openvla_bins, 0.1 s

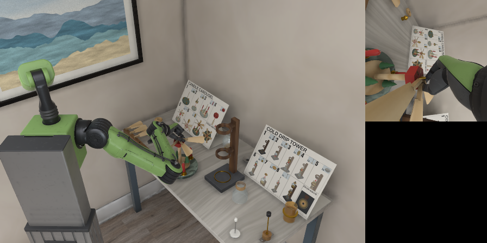R 3 94 1857, 73 56 38, 7 -62 78, 0, tips 14 37 124, 16 55 125, 7 45 65, -10 43 57. Base. Camera 2052, -4 -83 -55

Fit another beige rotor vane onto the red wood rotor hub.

128 128 128 128 129 128 0 127 126 128 128 130 129 128 128 128 128 129 128 128 128 128
